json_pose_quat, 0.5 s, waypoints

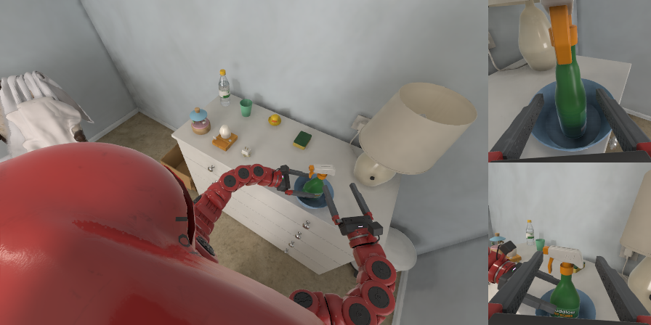R 560 -41 1060, 76 64 1, 64 -76 -3, 80. L 615 44 914, 51 -80 -32, -84 -54 0, 80. Camera 144 41 1618, 48 33 -81, 56 -83 0
{"right": {"position": [0.560, -0.041, 1.060], "rotation": [0.255, -0.666, -0.230, -0.662], "gripper": 0.080}, "left": {"position": [0.615, 0.044, 0.914], "rotation": [0.280, 0.712, -0.388, 0.514], "gripper": 0.080}}

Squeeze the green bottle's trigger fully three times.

{"right": {"position": [0.560, -0.041, 1.061]}, "left": {"position": [0.581, 0.095, 0.937], "rotation": [0.285, 0.708, -0.390, 0.516]}}
